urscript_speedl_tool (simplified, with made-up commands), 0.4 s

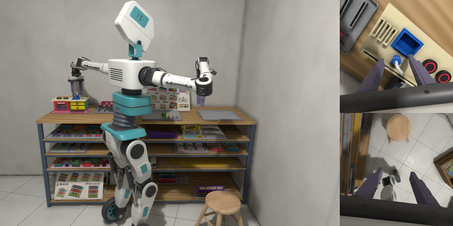R 203 325 1489, 0 100 0, 17 0 -99, 70. L -828 409 2125, 0 100 0, -63 0 -78, 62. Base. Camera 565, 1 26 97, 100 -2 0

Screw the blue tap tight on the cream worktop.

right: speedl(in_tool([0.000, 0.000, 0.000, 0.00, 0.00, 0.00]), a=5)
right: rq_move(115)
left: speedl(in_tool([0.000, 0.000, -0.007, 0.00, 0.00, -0.28]), a=5)
left: rq_move(124)
set_base([0.000, 0.000, 0.000])
